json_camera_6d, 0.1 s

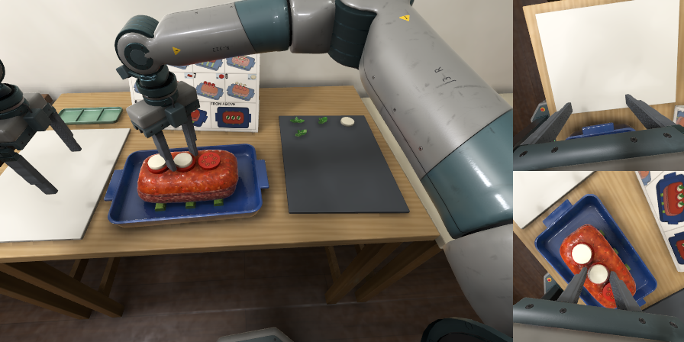R -178 -33 586, 0 64 76, 65 -58 49, 55. L -477 -11 599, 0 65 76, -7 -76 65, 128. Base. Head -9 49. Camera 548, 0 -65 -76
{"right": {"position": [-0.178, -0.033, 0.586], "rotation": [-0.760, -0.497, 0.419, 0.650, -0.581, 0.490], "gripper": 0.055}, "left": {"position": [-0.477, -0.011, 0.599], "rotation": [-0.998, 0.053, -0.044, -0.069, -0.759, 0.648], "gripper": 0.128}, "base": [0.000, 0.000, 0.000], "head": [-0.151, 0.863]}

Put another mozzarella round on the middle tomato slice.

{"right": {"position": [-0.178, -0.034, 0.584], "rotation": [-0.760, -0.496, 0.420, 0.650, -0.581, 0.490], "gripper": 0.055}, "left": {"position": [-0.477, -0.011, 0.599], "rotation": [-0.998, 0.053, -0.045, -0.069, -0.758, 0.648], "gripper": 0.128}, "base": [0.000, 0.000, 0.000], "head": [-0.151, 0.863]}
